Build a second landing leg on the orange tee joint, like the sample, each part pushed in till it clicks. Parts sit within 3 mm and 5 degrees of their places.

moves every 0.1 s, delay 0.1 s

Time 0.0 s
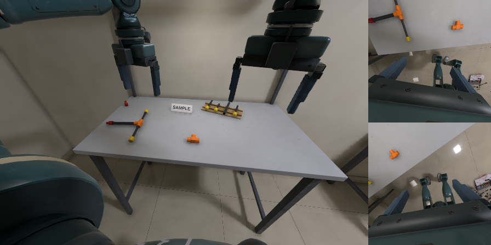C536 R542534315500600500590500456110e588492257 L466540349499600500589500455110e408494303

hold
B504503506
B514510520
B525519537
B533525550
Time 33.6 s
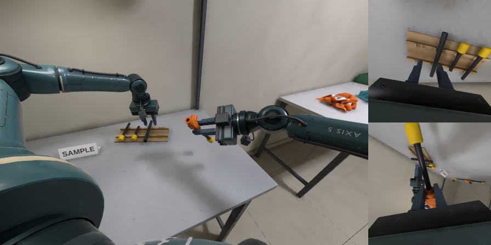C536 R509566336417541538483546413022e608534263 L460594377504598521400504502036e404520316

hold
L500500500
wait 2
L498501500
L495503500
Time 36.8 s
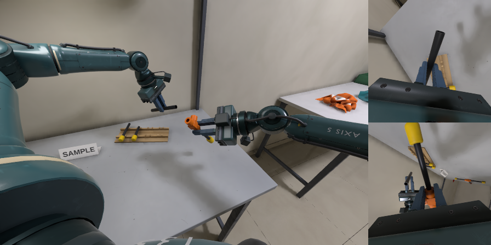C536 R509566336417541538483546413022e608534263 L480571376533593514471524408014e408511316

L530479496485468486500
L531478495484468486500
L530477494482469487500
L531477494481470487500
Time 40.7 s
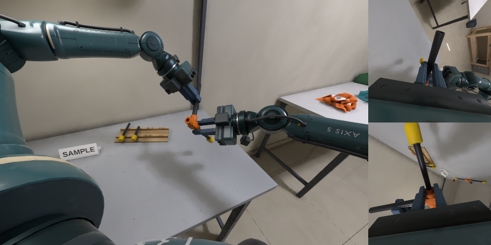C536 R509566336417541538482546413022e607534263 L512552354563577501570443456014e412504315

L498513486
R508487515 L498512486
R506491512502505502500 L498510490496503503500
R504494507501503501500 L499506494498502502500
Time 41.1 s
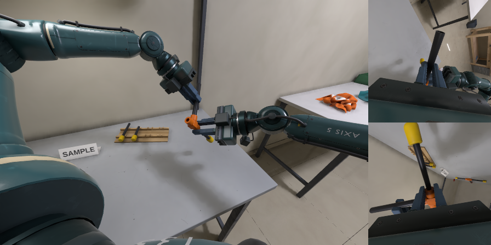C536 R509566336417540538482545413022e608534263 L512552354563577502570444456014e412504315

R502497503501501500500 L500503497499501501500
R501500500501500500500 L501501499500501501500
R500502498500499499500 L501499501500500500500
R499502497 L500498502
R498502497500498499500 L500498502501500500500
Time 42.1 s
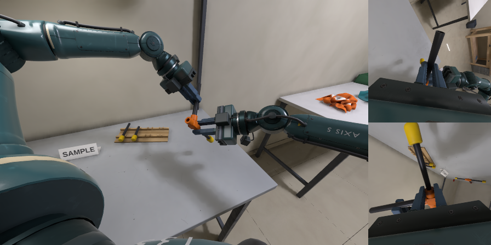C536 R509566336417541538482546413022e608535263 L512552354563577502570443456014e412504315

L501498502
hold
hold
hold
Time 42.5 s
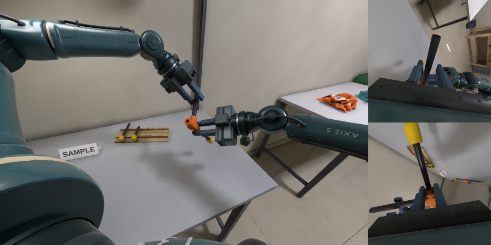C536 R509566335417541537484546412022e607535263 L512551354563577502570444456035e413504315

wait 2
L498498500
L495495500500500500497
L486486499
L475480499
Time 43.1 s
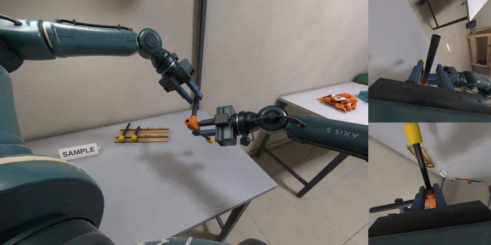C536 R509566335417541537484546412022e607535263 L509548354563577502570444456032e410504313

R499500499499501500500 L461485498503503501500
R498500499497502501500 L450496497507508503500
R497500499493503504500 L448508497512516505500
R496499498488504506500 L451517498516522508500
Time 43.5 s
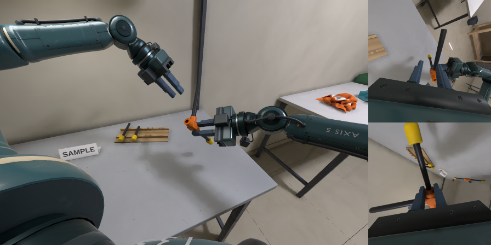C536 R508567335417541537481540410022e607534264 L490546353561579503565452442032e397513307

R495499498486505507500 L456522500519526509500
R494499498485505507500 L458522502519528510500
R494499497484505507500 L460522503518529510500
R494499497483505507500 L463522505518529510500
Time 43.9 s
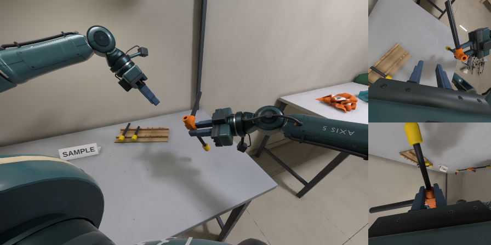C536 R505566334415540533471516406022e606533265 L471555354551586503538480410032e389525302

R493499497483506507500 L464522507517530510500
R493499497483506507500 L465521509516530510500
R494499497482506507500 L467520511514530509500
R494499497482506507500 L468520512513531510500
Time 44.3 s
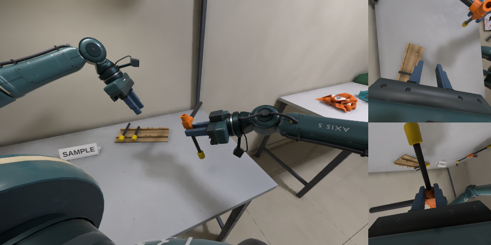C536 R503566333413540530462486409022e604531266 L456564357541591503495506400032e386532300

R493499497482506507500 L469519513513531510500
R493499497482505506500 L470518515512531509500
R493499497481505506500 L472518515511532509500
R493499497480506507500 L473518516511532509500
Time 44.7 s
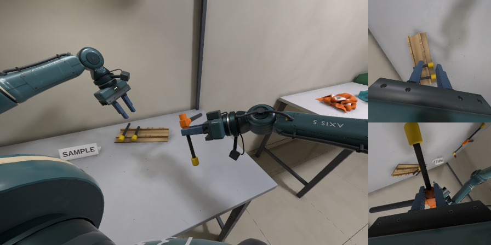C536 R499565331412539526457457420022e602530267 L442572364529596503448518417032e386534300

R493499496480506507500 L474518516510532509500
R493499496480506506500 L474519516508532510500
R493499497479507506500e494492503 L476519516507533510500
R492499496477507507500e494493503 L478519515506533509500
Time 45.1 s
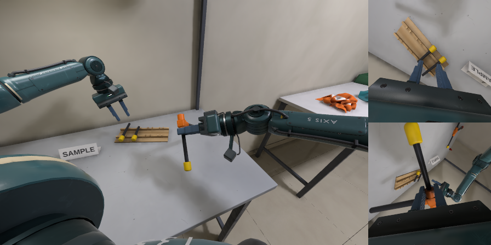C536 R496565330410538523456431443022e600527269 L431581371517598503413517454032e387531302

R491499496476507507500e493495504 L481520514505532509500
R491499496475507507500e492494504 L484521512505529508500
R492499496478506506500 L490523508503520506500
R494499497483504504500 L495523504501510503500
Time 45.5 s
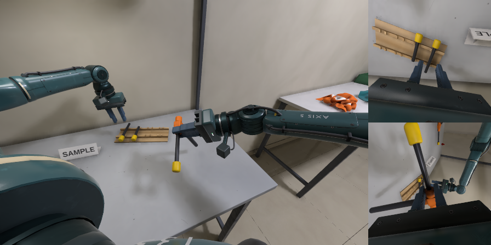C536 R492565328409536519460411476022e597525270 L424590376508600504401508494032e390529305

R497499499490502502500 L498516502501504501500
L500508501
L501503500
hold
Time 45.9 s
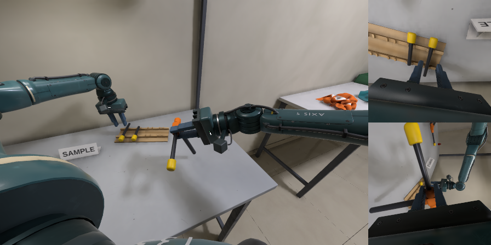C536 R492564328408536517462409485022e596524271 L424595376507600504400507498032e390530306

L500500500
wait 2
L501502500
L501505499
L502514499
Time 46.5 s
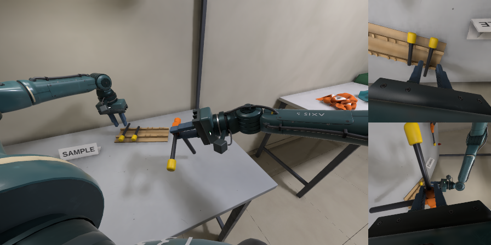C536 R492565328408536517462409485022e596524271 L424595376507600504400507497032e390530306

L502522499
L503525500
L502524500501501500468
L501516500
